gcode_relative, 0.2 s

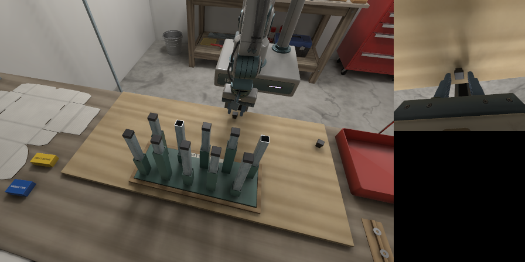R 340 -12 49, -18 0 -98, -4 -100 0, 36. Base. Camera 873 -30 559, -61 -16 -77, -24 97 -1

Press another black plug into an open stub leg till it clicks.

G91 G1 X0.3 Y0.3 Z-3.2 A0.4 B0.4 C0.4 S0.0
